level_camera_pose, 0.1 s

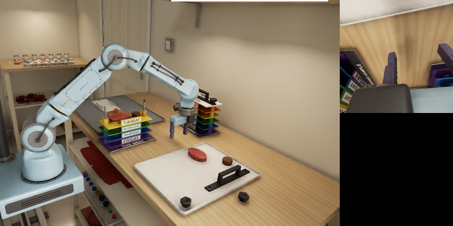R 93 484 1034, -1 100 0, -78 -1 -63, 65. Base. Camera 546, 2 36 93, 100 -6 0
R523621508499600500422499437065 B500500500

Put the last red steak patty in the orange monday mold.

R525623509500600500419500441065
